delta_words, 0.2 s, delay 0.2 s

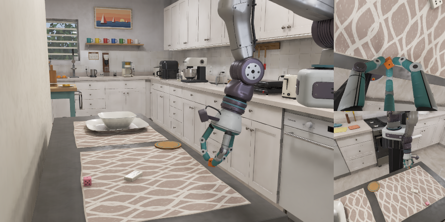R 115 237 709, -33 94 -7, -11 3 99, 18, tips 0 -17 122, 12 7 122, -13 8 122. Camera 291, 0 16 99, 100 0 0

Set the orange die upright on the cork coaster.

R left 39 up 15 away 64 cw 11 close 15t500503499i496498498m505497497
